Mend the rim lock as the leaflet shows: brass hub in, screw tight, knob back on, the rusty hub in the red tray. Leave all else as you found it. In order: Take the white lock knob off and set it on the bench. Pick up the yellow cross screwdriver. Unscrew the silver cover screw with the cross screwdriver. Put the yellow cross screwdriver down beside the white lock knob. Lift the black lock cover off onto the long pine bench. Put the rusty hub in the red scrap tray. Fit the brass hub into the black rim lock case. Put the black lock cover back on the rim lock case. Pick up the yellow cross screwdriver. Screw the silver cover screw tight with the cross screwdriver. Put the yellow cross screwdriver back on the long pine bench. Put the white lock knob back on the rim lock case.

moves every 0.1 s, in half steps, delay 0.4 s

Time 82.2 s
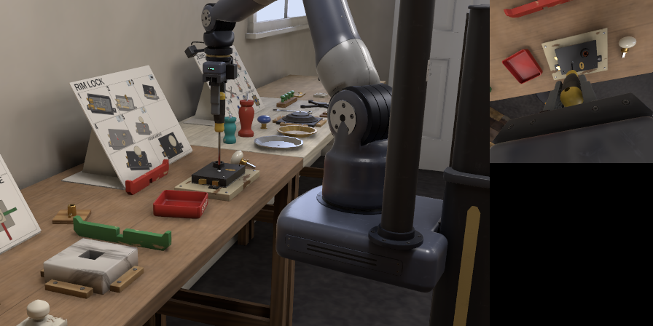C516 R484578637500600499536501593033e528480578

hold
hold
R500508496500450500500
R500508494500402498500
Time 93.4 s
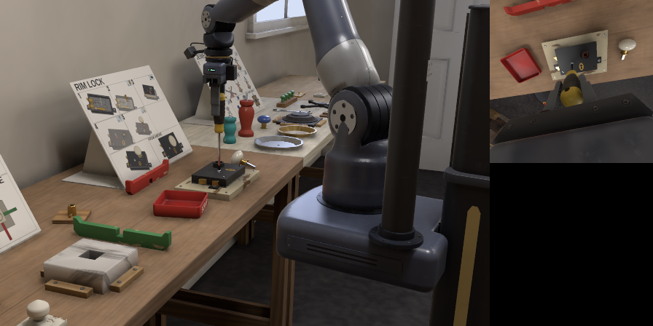C516 R483578637500600500512500599033e528480578

R508508496500382500500
R508508498500382498500
R506508498500384498500
R506508500500382498500
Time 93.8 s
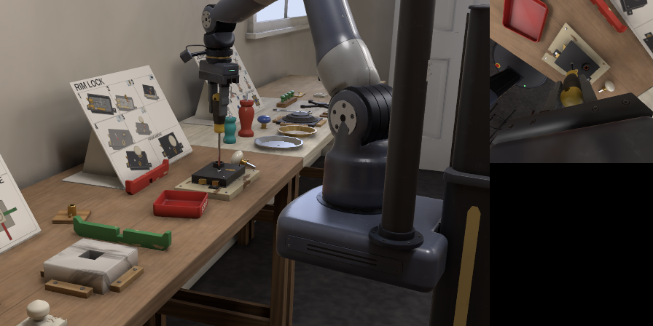C516 R484578636500600500425500566033e529479577

R508508500500380498500
R506508502500380498500
R506508504500380498500
R504508504500384498500
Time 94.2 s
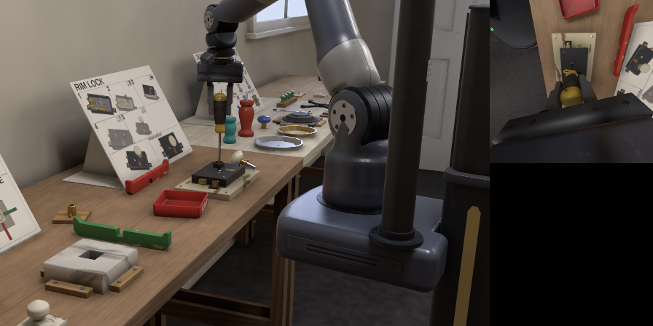C516 R485578636500600500400500496033e529479577

R504508504500380498500
R502508504500382498500
R502508504500384498500
R500508504500382498500
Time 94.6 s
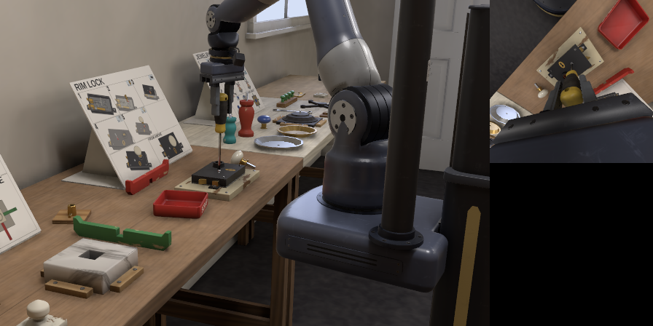C516 R486578636500600500439500421033e530479577

R500508504500382498500
R498506502500388498500
R500500500500432498500
R502492500500488498500
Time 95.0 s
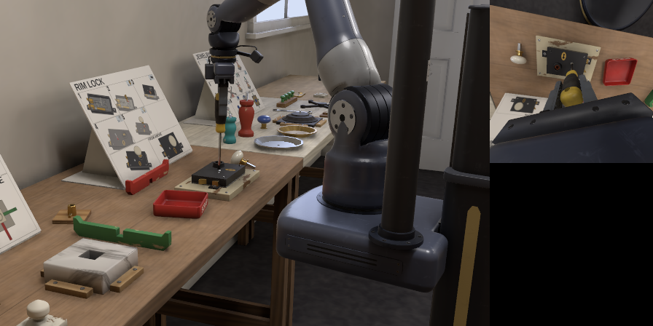C516 R486578638499600500531500405033e530479578

R504492498500548500500
R506494496500592500500
R504498494500610500500
R504498494500614500500
